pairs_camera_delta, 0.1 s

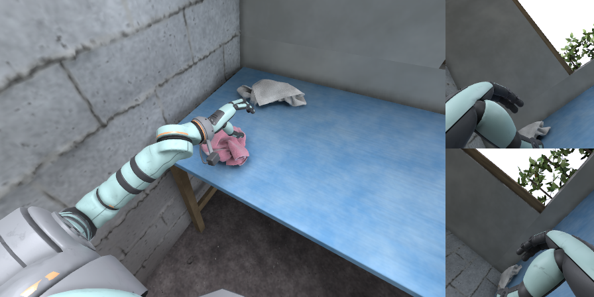R 424 153 314, -72 -58 37, 69 -57 45, 56, tips 13 5 104, 18 74 105, 3 73 105. L 60 -68 564, 69 16 71, -36 92 14, 54, tips 12 -6 105, 18 -73 105, 3 -73 105. Base. Head 34 41. Camera 1364, -7 -67 -74

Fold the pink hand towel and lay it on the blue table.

R: position x=+0 y=+0 z=+0 grip=+1 thumb thumb_x=+0 thumb_y=+0 thumb_z=+0 index index_x=+0 index_y=+0 index_z=+0 middle middle_x=+0 middle_y=-1 middle_z=+0 | L: position x=-12 y=+4 z=-1 rotation rx=-4.1 ry=-4.9 rz=+2.9 grip=+1 thumb thumb_x=+0 thumb_y=+0 thumb_z=+0 index index_x=+0 index_y=+0 index_z=+0 middle middle_x=+0 middle_y=+0 middle_z=+0
